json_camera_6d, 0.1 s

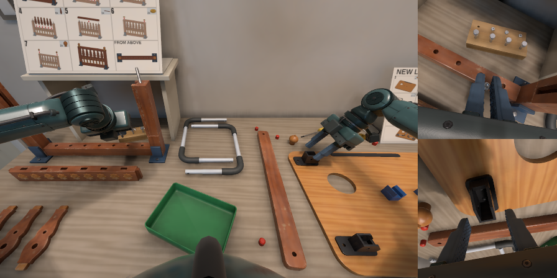R 360 40 559, -48 66 58, -2 65 -76, 49. L -290 -25 532, -17 18 97, 96 -18 21, 9. Base. Head 0 40. Camera 460, 0 -77 -64
{"right": {"position": [0.360, 0.040, 0.559], "rotation": [0.876, 0.377, 0.301, -0.020, 0.651, -0.759], "gripper": 0.049}, "left": {"position": [-0.290, -0.025, 0.532], "rotation": [-0.209, -0.967, 0.145, 0.962, -0.178, 0.206], "gripper": 0.009}, "base": [0.000, 0.000, 0.000], "head": [0.000, 0.699]}

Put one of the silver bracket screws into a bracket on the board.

{"right": {"position": [0.353, 0.031, 0.536], "rotation": [0.935, 0.275, 0.223, -0.011, 0.652, -0.758], "gripper": 0.049}, "left": {"position": [-0.254, 0.004, 0.500], "rotation": [-0.206, -0.967, 0.149, 0.962, -0.173, 0.211], "gripper": 0.000}, "base": [0.000, 0.000, 0.000], "head": [0.000, 0.699]}
